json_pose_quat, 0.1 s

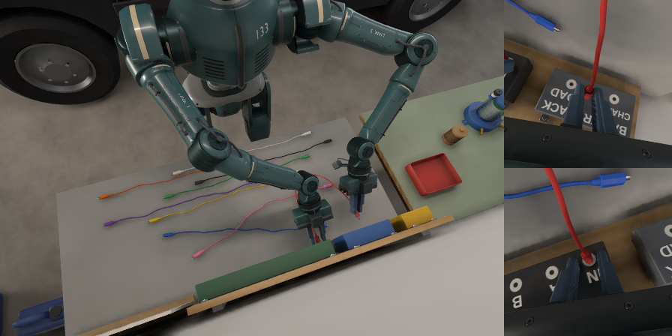R 590 127 880, 71 10 -70, 0 99 14, 25. L 542 280 899, 70 -10 -71, 0 99 -14, 11. Base. Camera 639 -160 1760, -36 17 -92, 31 95 5
{"right": {"position": [0.590, 0.127, 0.880], "rotation": [0.381, 0.026, 0.922, 0.063], "gripper": 0.025}, "left": {"position": [0.542, 0.280, 0.899], "rotation": [0.376, -0.027, 0.924, -0.063], "gripper": 0.011}, "base": [0.000, 0.000, 0.000]}

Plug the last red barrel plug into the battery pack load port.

{"right": {"position": [0.574, 0.118, 0.896], "rotation": [0.381, 0.028, 0.923, 0.056]}, "left": {"position": [0.537, 0.281, 0.901], "gripper": 0.000}}
